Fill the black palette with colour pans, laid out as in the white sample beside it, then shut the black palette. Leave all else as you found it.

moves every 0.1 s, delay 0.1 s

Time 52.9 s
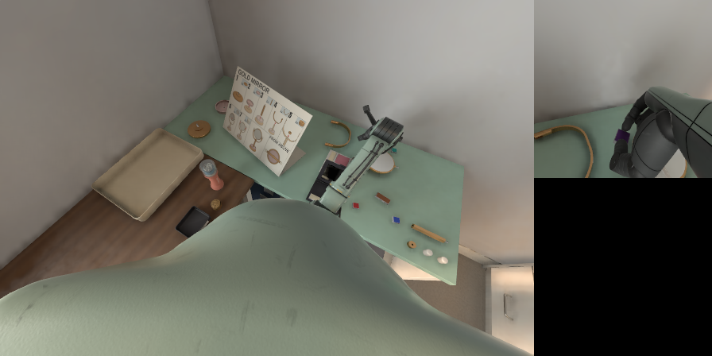C561 R614652384486590542595499532009t523536629i524574631m508554576r487551567e546647290

R476483459501515501500
R476487457500515501500
R475491457500515501500
R474495457499515501500
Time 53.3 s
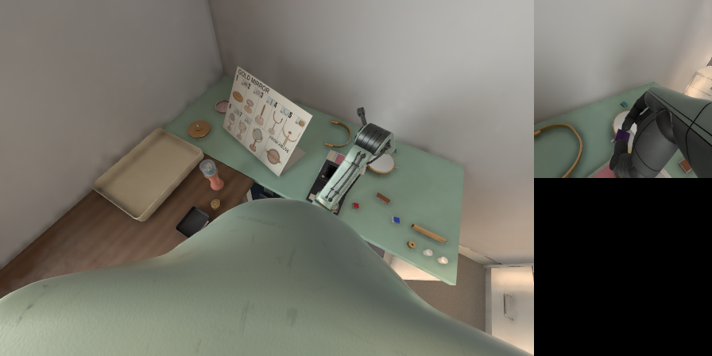C561 R604644366496588547600500509009t523536629i524574631m508554576r487551567e537654282

R475500456498515501500
R475504456498515501500
R476510457497515501500
R476515459496516501500
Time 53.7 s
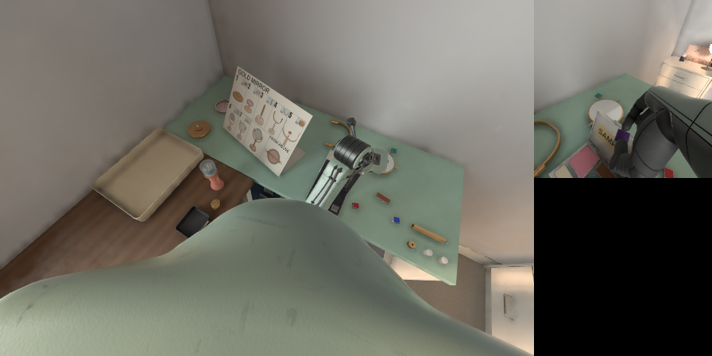C561 R594644346507588547599500485009t523536629i524574631m508554576r487551567e527659273

R477521462496516502500
R479527464496515502500
R481532467495514502500
R482536471495514502500
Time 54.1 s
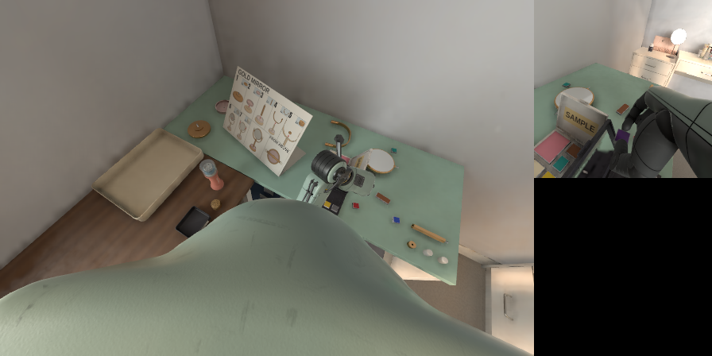C561 R584652329516590540593500463009t523536629i524574631m508554576r487551567e516663260

R485537477495509502500
R489535482495503503500
R493528486496501503500
R495521490497500502500
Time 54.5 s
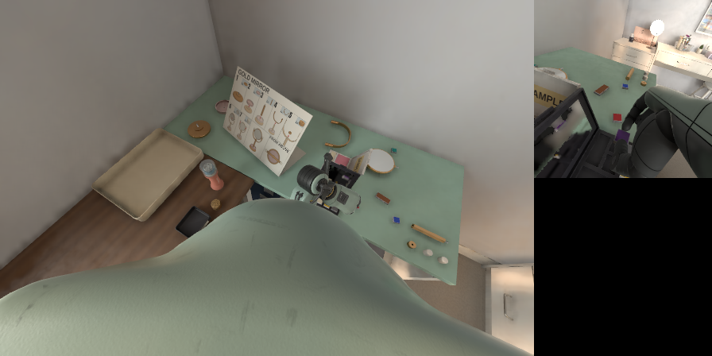C561 R578668318518593531587500451009t523536629i524574631m508554576r487551567e509664247

R497512495498500501500
R499504498
hold
hold
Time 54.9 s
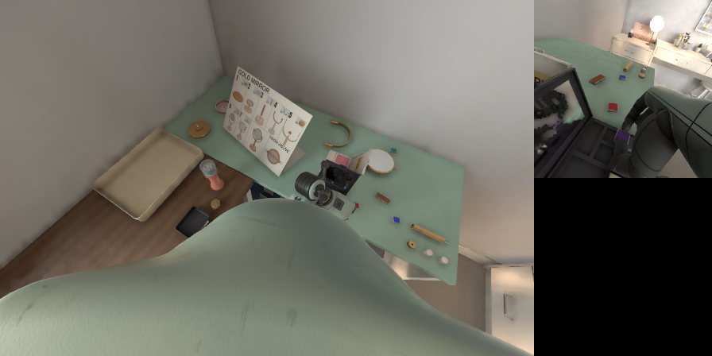C561 R576674315516594529587500450009t523536629i524574631m508554576r487551567e507664242

R505502505500500499500
R509504509500501498500
R509505508
R507505506500501499500
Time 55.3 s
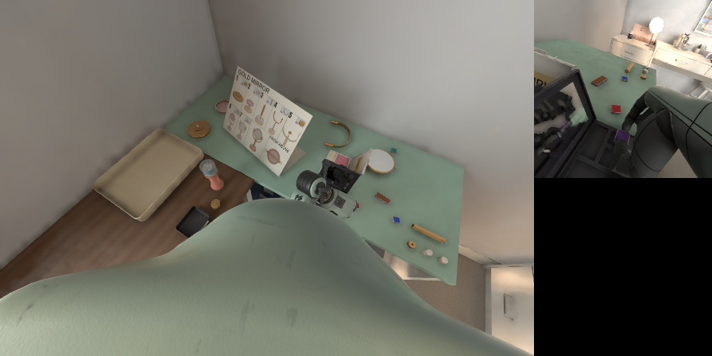C561 R579675317518594528586499449009t523536629i524574631m508554576r487551567e507664244

R504505503
R501505501t500505498i501493497
R499504500
R499504500
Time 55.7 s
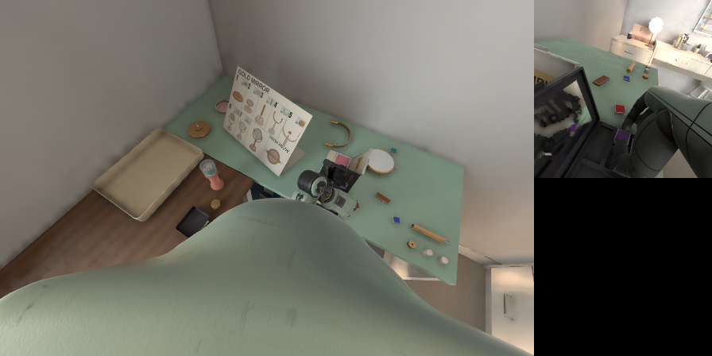C561 R580678318519594528586498449009t523536629i524574631m508554576r487551567e508664245

R500504500
R500504500
hold
hold
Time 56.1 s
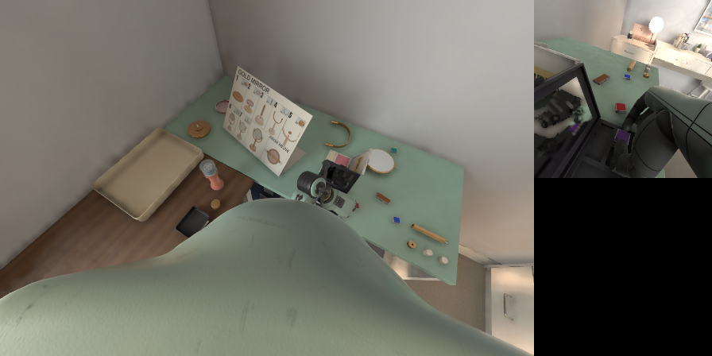C561 R580679318519594529586498449009t523535629i524574631m508554576r487551567e508664244

R500502499500500500500t500504498i501495497
Rt500501499i500498499
R500501500t500499500i500501500
R500501500500500500500
Rt500498500i500501500
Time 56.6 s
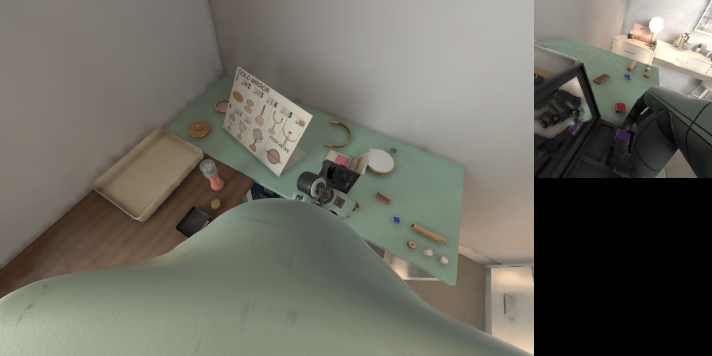C561 R580679318519594529586498449010t523535629i524574631m508554576r487551567e507664244

Ri500502500
Rt500496501i500504500
Rt500492502i499508500m500499504r500499503
Rt500490500i499508499m500499507r500498507
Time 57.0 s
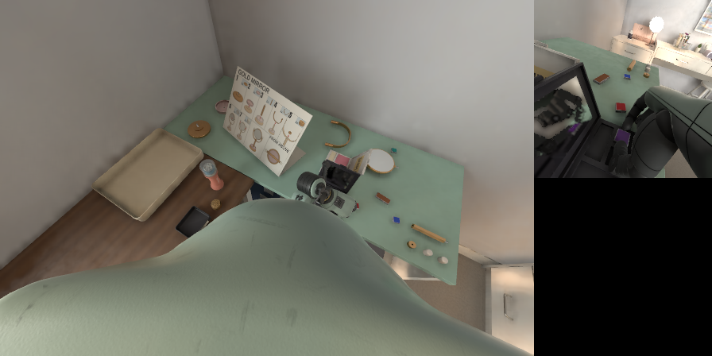C561 R580679318519594529586498449014t523533629i524577631m508554576r487551568e507664244

Rt499491500m500501508r500497508
Rt499494500m500500507r500498508
Rt499500500m500500506
Rt500504500m500499505r500500503
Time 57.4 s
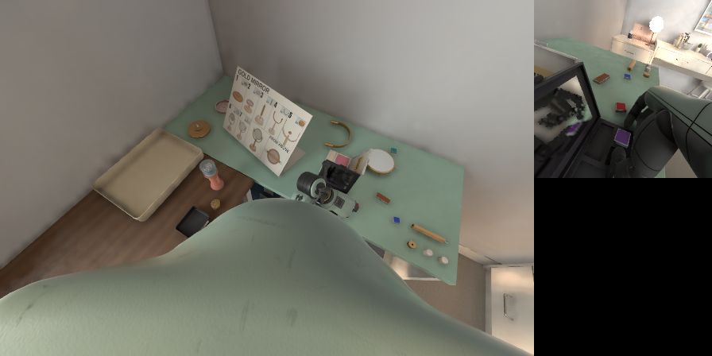C561 R580679318519594529586498449027t522523629i523584630m508553585r487548577e507664244

Rt500505499r500500502
hold
Rt500502500
hold
R500499500t500502500
R501498500
